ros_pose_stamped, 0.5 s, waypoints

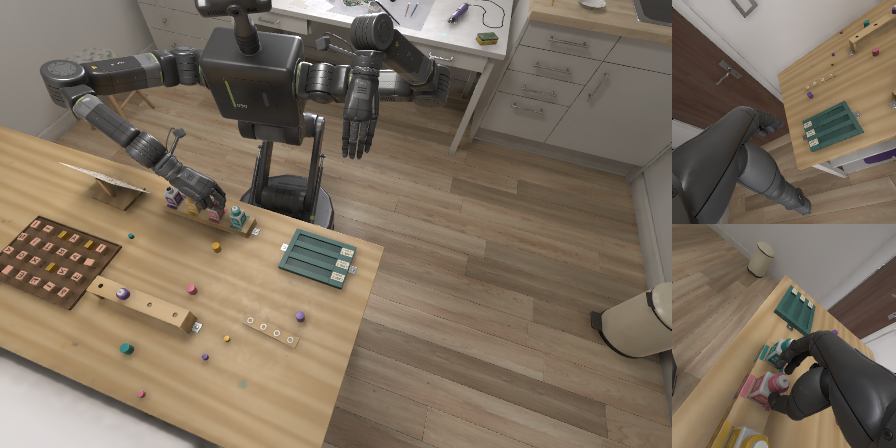R 446 -30 100, -1 7 -100, 15 99 7, 32, tips 15 23 125, 24 70 126, 6 70 125, -10 40 66, -21 39 59. L 349 352 336, 0 0 -100, -100 0 0, 96, tips 15 12 123, 21 -106 124, 4 -106 125, -13 -107 122, -28 -104 102. Base. Camera 973 409 901, -54 -7 -84, -17 98 2
right_pose: {position: {x: 0.4461, y: -0.0305, z: 0.0998}, orientation: {x: -0.077, y: -0.996, z: -0.035, w: 0.007}}
right_gripper: {position: 0.0325}
right_thumb: {thumb_x: 0.0148, thumb_y: 0.0229, thumb_z: 0.1247}
right_index: {index_x: 0.0238, index_y: 0.0702, index_z: 0.1256}
right_middle: {middle_x: 0.0061, middle_y: 0.0705, middle_z: 0.1252}
right_ring: {ring_x: -0.0098, ring_y: 0.0400, ring_z: 0.0658}
right_little: {little_x: -0.0213, little_y: 0.0387, little_z: 0.0594}
left_pose: {position: {x: 0.3485, y: 0.3522, z: 0.3360}, orientation: {x: -0.707, y: 0.707, z: -0.002, w: 0.000}}
left_gripper: {position: 0.0960}
left_thumb: {thumb_x: 0.0150, thumb_y: 0.0120, thumb_z: 0.1231}
left_index: {index_x: 0.0211, index_y: -0.1057, index_z: 0.1242}
left_middle: {middle_x: 0.0040, middle_y: -0.1062, middle_z: 0.1253}
left_ring: {ring_x: -0.0125, ring_y: -0.1069, ring_z: 0.1215}
left_little: {little_x: -0.0281, little_y: -0.1044, little_z: 0.1022}
base: {forward: 0.0000, left: 0.0000, turn_left: 0.000}

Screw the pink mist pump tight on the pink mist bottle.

right_pose: {position: {x: 0.4467, y: -0.0315, z: 0.0990}, orientation: {x: 0.370, y: -0.929, z: -0.001, w: -0.001}}
right_gripper: {position: 0.0328}
right_thumb: {thumb_x: 0.0146, thumb_y: 0.0227, thumb_z: 0.1247}
right_index: {index_x: 0.0237, index_y: 0.0702, index_z: 0.1256}
right_middle: {middle_x: 0.0061, middle_y: 0.0709, middle_z: 0.1252}
right_ring: {ring_x: -0.0098, ring_y: 0.0400, ring_z: 0.0660}
right_little: {little_x: -0.0212, little_y: 0.0393, little_z: 0.0592}
left_pose: {position: {x: 0.3493, y: 0.3521, z: 0.3353}, orientation: {x: -0.707, y: 0.707, z: -0.001, w: -0.001}}
base: {forward: 0.0000, left: 0.0003, turn_left: 0.000}
